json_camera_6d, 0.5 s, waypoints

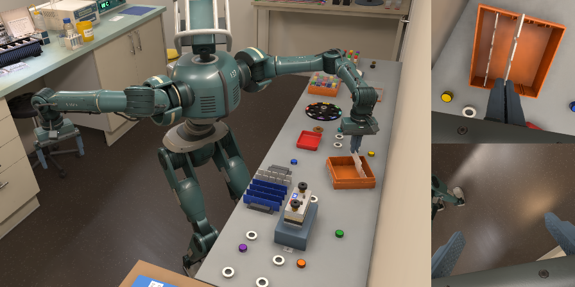R -497 46 1291, 5 83 55, -82 35 -46, 110. L 491 20 1401, 4 83 55, -100 2 4, 1. Base. Camera 915, -5 -83 -55
{"right": {"position": [-0.497, 0.046, 1.291], "rotation": [0.574, 0.426, -0.699, -0.818, 0.349, -0.458], "gripper": 0.110}, "left": {"position": [0.491, 0.020, 1.401], "rotation": [-0.021, 0.553, -0.833, -0.999, 0.020, 0.038], "gripper": 0.001}, "base": [0.000, 0.000, 0.000]}

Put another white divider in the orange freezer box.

{"right": {"position": [-0.497, 0.046, 1.291], "rotation": [0.573, 0.427, -0.699, -0.818, 0.349, -0.458], "gripper": 0.110}, "left": {"position": [0.494, 0.031, 1.408], "rotation": [-0.024, 0.551, -0.834, -0.999, 0.021, 0.043], "gripper": 0.000}, "base": [0.000, 0.000, 0.000]}
